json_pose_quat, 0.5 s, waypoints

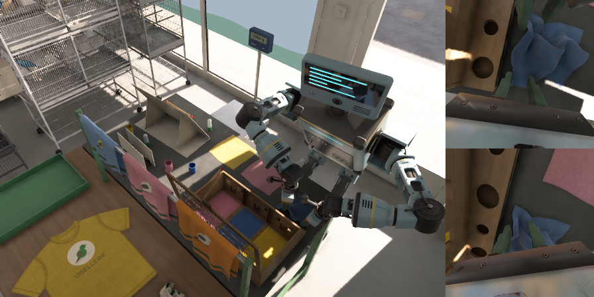R 461 17 40, 0 1 -100, -85 -53 -1, 36. L 461 131 30, 1 -37 -93, -100 -2 0, 33. Base. Camera 1252 377 1242, -51 -48 -72, -69 73 0
{"right": {"position": [0.461, 0.017, 0.040], "rotation": [0.005, -0.875, 0.484, 0.002], "gripper": 0.036}, "left": {"position": [0.461, 0.131, 0.030], "rotation": [0.132, 0.700, -0.689, 0.136], "gripper": 0.033}, "base": [0.000, 0.000, 0.000]}

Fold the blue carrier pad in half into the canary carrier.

{"right": {"position": [0.452, 0.006, 0.092], "rotation": [0.006, -0.931, 0.365, 0.002]}, "left": {"position": [0.461, 0.138, 0.051], "rotation": [0.127, 0.700, -0.690, 0.132]}}
